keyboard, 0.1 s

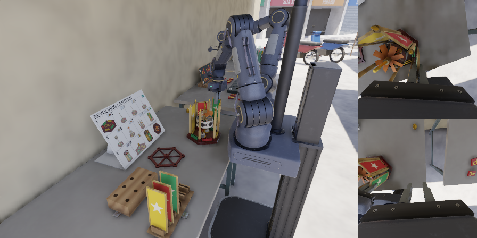R 274 312 1353, 0 100 0, 43 0 90, 28. L 216 435 1142, 0 100 0, 81 0 58, 4. Base. Camera 1460, -1 43 90, 100 2 0

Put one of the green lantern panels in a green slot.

L> x4
